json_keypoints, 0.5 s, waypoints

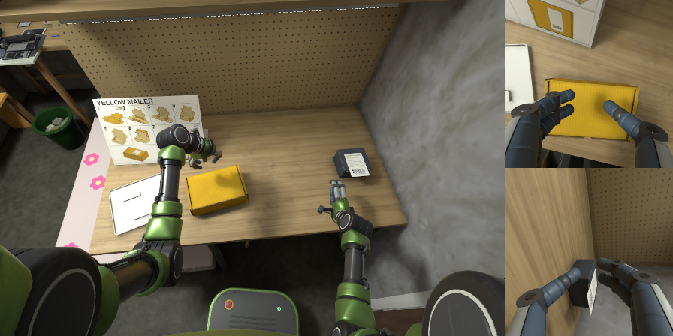R 561 -279 103, 97 7 -24, 24 1 97, 23, tips 0 -21 145, 12 20 147, -12 20 147. L 594 217 171, 16 6 -98, 35 -94 0, 40, tips 0 29 146, 12 -28 147, -12 -28 147. Base. Camera 101 5 974, 51 4 -86, 7 -100 0
{"right": {"points": [444.8, -286.9, 132.4, 555.8, -278.9, 82.5, 566.2, -278.4, 124.4], "thumb": [0.0, -20.6, 145.2], "index": [11.5, 19.7, 146.8], "middle": [-11.5, 19.5, 146.6]}, "left": {"points": [574.9, 209.5, 288.9, 604.9, 188.7, 170.7, 583.9, 244.8, 170.7], "thumb": [0.0, 29.1, 145.8], "index": [11.5, -27.9, 146.6], "middle": [-11.5, -28.0, 146.7]}, "base": [0.0, 0.0, 0.000]}

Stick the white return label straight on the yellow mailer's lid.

{"right": {"points": [461.3, -407.3, 89.8, 581.3, -412.4, 68.2, 581.2, -412.3, 111.9], "thumb": [0.0, -21.4, 145.4], "index": [11.5, 19.7, 146.7], "middle": [-11.5, 20.2, 147.0]}, "left": {"points": [575.4, 208.6, 289.0, 605.4, 187.8, 170.8, 584.4, 243.9, 170.8], "thumb": [0.0, 29.2, 145.8], "index": [11.5, -28.0, 146.5], "middle": [-11.5, -28.1, 146.6]}, "base": [0.0, -0.1, 0.000]}
